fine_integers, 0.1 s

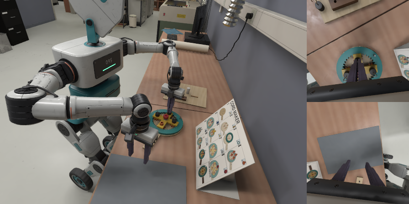R 483 -262 141, 0 0 -100, -100 1 0, 60. L 451 172 70, 1 0 -100, 100 -1 1, 3. Base. Camera 690 -639 730, -32 74 -59, 89 45 8
48279,-26202,14130,-22091,22307,14,5982,45134,17243,7021,22338,22041,57,319,0,0,0

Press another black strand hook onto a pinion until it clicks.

48362,-26175,14025,-22141,22296,38,5982,45074,17317,5221,22340,22044,-4,19,13,1,-4
